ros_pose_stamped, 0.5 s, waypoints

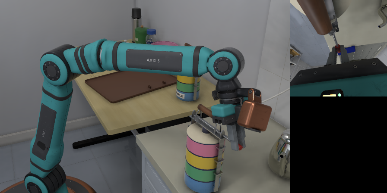R 672 -499 235, 11 -34 -93, 95 31 0, 14. Base. Camera 286 -1158 753, 17 87 -45, 98 -20 -1
pose: {position: {x: 0.6723, y: -0.4987, z: 0.2349}, orientation: {x: 0.577, y: 0.796, z: -0.108, w: 0.147}}
gripper: {position: 0.0136}
base: {forward: 0.0000, left: 0.0000, turn_left: 0.000}

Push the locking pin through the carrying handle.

pose: {position: {x: 0.6612, y: -0.4644, z: 0.2344}, orientation: {x: 0.577, y: 0.797, z: -0.106, w: 0.145}}
gripper: {position: 0.0001}
